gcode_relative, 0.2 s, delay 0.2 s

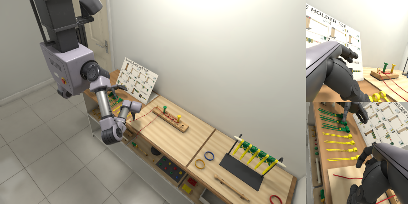R 255 -292 918, 0 -1 -100, 68 73 -1, 24, tips 16 19 109, 23 73 109, 5 43 74, -11 40 66, -27 37 60. L 378 -14 897, 3 -93 -36, -86 16 -48, 96, tips 15 12 123, 26 -105 124, 5 -106 125, -16 -106 122, -40 -102 103. Base. Camera -446 -991 2012, 58 43 -69, 65 -76 7

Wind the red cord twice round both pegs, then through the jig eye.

T1 G91 G1 X-0.1 Y-0.7 Z0.3 A0.0 B0.0 C0.0 S36.9
T1 M100 (thumb) 0.0 -3.0 2.9
T1 M100 (index) 0.0 2.2 2.9
